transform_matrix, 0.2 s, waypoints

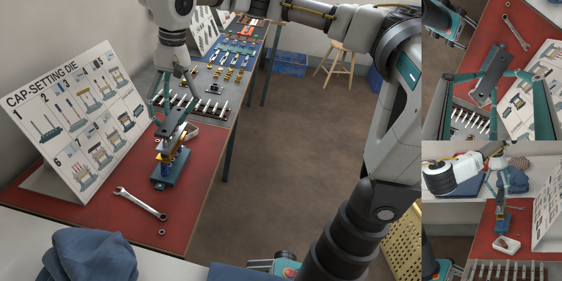R 539 -39 168, -1 0 -100, 100 0 -1, 48, tips 0 -23 198, 27 22 199, -26 22 198. Base. Camera 313 574 597, 15 -79 -60, -96 -25 9
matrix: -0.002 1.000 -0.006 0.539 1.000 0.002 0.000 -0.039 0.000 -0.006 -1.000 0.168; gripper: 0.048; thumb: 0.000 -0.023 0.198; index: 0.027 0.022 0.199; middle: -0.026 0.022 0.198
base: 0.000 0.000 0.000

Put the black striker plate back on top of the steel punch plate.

matrix: -0.002 1.000 0.016 0.536 1.000 0.002 0.012 -0.039 0.012 0.016 -1.000 0.165; gripper: 0.034; thumb: 0.000 0.004 0.188; index: 0.016 0.002 0.195; middle: -0.017 0.003 0.194
